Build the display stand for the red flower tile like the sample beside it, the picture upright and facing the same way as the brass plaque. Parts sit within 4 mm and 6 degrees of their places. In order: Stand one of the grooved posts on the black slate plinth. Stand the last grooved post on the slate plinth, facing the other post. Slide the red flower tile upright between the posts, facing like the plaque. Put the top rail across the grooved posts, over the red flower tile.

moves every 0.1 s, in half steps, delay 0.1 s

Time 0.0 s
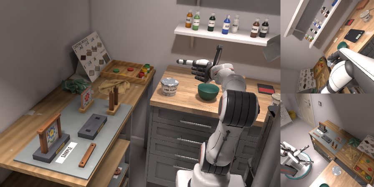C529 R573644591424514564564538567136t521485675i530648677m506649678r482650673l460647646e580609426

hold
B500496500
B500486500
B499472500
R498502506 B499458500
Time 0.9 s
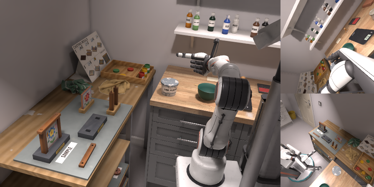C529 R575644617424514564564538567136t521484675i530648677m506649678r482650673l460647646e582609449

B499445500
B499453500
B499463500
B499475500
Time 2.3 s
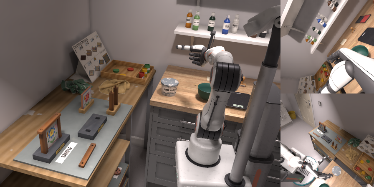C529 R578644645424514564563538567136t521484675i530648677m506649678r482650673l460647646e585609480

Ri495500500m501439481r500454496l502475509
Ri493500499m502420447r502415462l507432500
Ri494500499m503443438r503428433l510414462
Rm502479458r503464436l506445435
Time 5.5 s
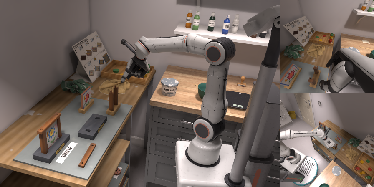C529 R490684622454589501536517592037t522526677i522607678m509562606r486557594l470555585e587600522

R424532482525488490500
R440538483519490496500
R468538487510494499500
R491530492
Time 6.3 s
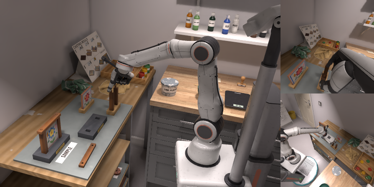C529 R473695618461591515528496596037t522526677i522607678m509562606r486557594l470555585e576602527

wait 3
R503498499
hold
hold
R501514503t500502500i500499500
R500530507t500505500i500495500
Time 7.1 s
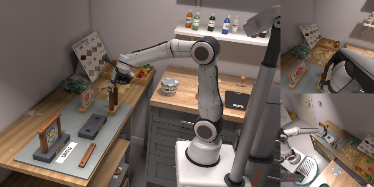C529 R473695618461591515528496596037t522526677i522607678m509562606r486557594l470555585e576602527

R499542509
R498542506t499505500i499495500
R501542503t499504500i499495500
R500538500t500504500i500495500
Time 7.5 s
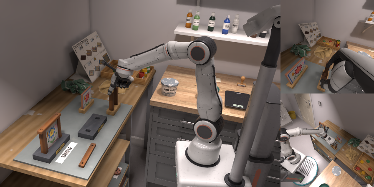C529 R472704620461591515528496596030t522531677i522603678m509562606r486557594l470555585e572603530

R501528498t500504500i500495500
R502518497t500504500i500495500
Rt500504500i500495500
R503500499t500504500i500494500
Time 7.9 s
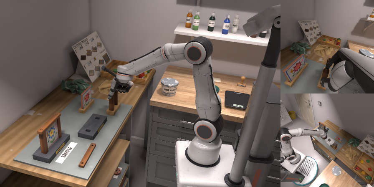C529 R472710620461591515528496596022t521536677i522597678m509561606r486557594l470555585e569604531

Rt500505500i500494500
Rt500505500i500494500
Rt500505500i500494500
R500498500t500504500i501494500
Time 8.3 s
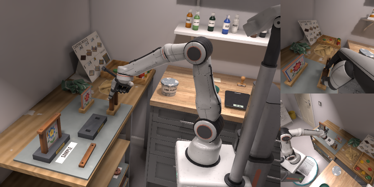C529 R472711620461591515528496596013t522542677i522590678m509562606r486557594l470555585e569604531

Rt500505500i501494500
Rt500505500i501494500
Rt500505500i500494500
Rt500503499i500496499m500500499
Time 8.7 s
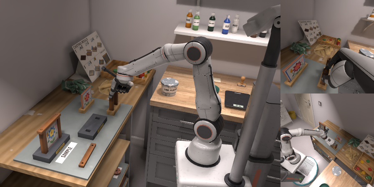C529 R472710620461591515528496596004t522547677i523583679m509562606r486557594l470555585e569604532

Rt500507498i501492497m500500497r500501497l500501497
Rt501512496i502488495m500499495r500500496l501500496
Rt501513496m500500495r500500496l501501496
Rm500500495r500500496l501501496
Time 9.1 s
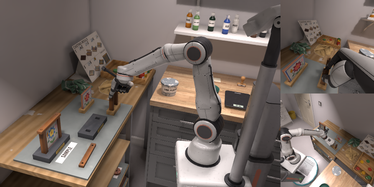C529 R472711620461591515528496596002t522548677i523581678m509562603r486557591l470556582e569604532

Rm500500496r500500496l501501496
Rm500500496r500501496l500501497
Rm500500496r500501496l500501497
Rm500500496r500501496l500501497
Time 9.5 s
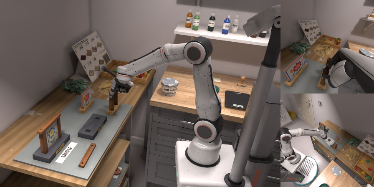C529 R472711620461591515528496596001t522549676i523581678m509562597r486557586l470557577e569604532

R501496498m500500496r499501496l500501497
R501482498m500500496
R501466498m500501496r499502498l500501498
R499452494
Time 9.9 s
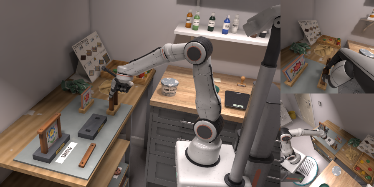C529 R472709620461591515528496596002t522549676i523581678m509562592r486558581l469559573e570604531

R494448484
R483454460m500501499r500502499
R472464437500502500500
R463478421
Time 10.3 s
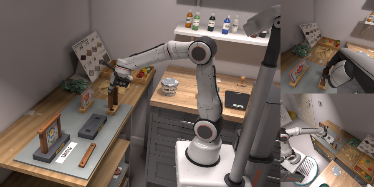C529 R470699616461591515528496596002t522549676i523581678m509564589r486560580l469559572e573602528

R457484412500502500500
R458492411
R457496408500502500500
R459498409
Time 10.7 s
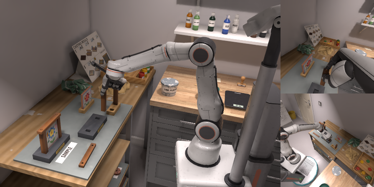C529 R461695598461591517530496595003t522549676i523581678m509564589r486561580l469559572e572602525

R456500410
R456502410497500501500
R458504411497502501500
R463508421
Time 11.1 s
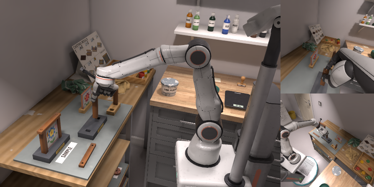C529 R452695579462591517532495595003t522549676i523581678m509564589r486561580l469559572e566604521

R470514436
R483518463
R494520484
R499514497
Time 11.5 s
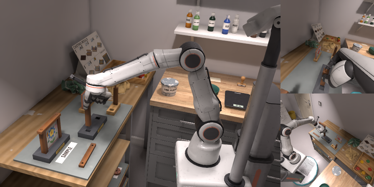C529 R445698565462591518533495594003t522549676i523581678m509564589r486561580l469559572e560606519

hold
hold
hold
hold
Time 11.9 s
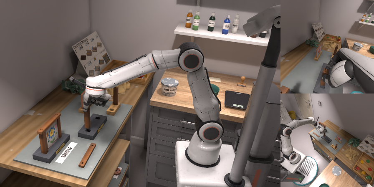C529 R445700564462591517532496595003t522549676i523581678m509564589r486561580l469559572e559606519

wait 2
R504502498497502501500
R506506494496502500500
R506510494
R504512498
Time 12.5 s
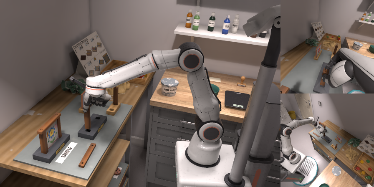C529 R445701563462591516533498594003t522549676i523581678m509564589r486561580l469559572e559606519

R503512499
R503510502
R503510502
R502514501
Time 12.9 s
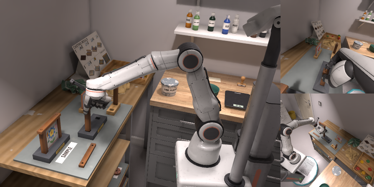C529 R446704563462591515533498594003t522549676i523581678m509564589r486561580l469559572e558607519

R503516499
R503516499
R502512501
R502510501
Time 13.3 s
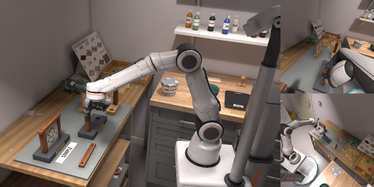C529 R446708563462591515533498594003t522549676i523581678m509564589r486561580l469559572e557607519

R502506501
hold
R503498499
hold
Rt500509497i501492497
Rt500503499i500497499
